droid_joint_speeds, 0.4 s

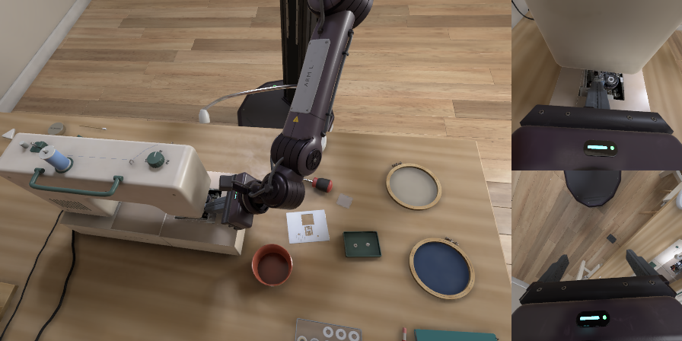R joints 160 6 -128 114 -33 53 -158, 376 5 1128, 0 0 -100, 0 100 0, 110. L joints 66 60 -107 37 2 58 -107, 611 521 852, 59 -56 -58, -69 -73 0, 0. Torso joints 735. Camera 622 834 1470, -21 -46 -86, -81 58 -11

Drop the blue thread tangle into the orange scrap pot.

[0.00, 0.00, 0.00, 0.00, 0.00, 0.00, 0.00, 0.00, 0.17, 0.16, -0.11, 0.20, -0.07, -0.03, -0.03, 1.00, 0.000]
